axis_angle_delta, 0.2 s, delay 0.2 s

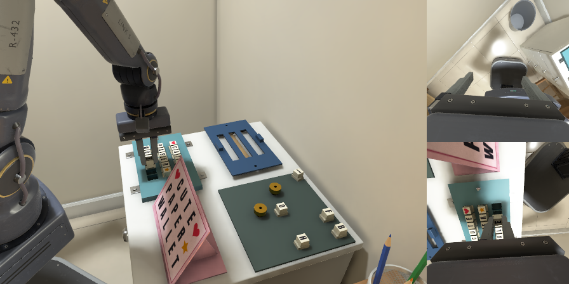R 341 -269 775, -1 0 -100, -70 71 1, 17. L 368 168 958, 0 0 -100, 0 -100 0, 110. Base. Camera -94 -667 1226, 72 37 -58, 46 -89 -1

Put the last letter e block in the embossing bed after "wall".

right position: 0.1 -0.1 -0.8; rotation: -0.11 -0.99 -0.05 0.6; gripper: 1.3
left position: 0.0 0.0 0.0
base: 0.0 0.0 0.0
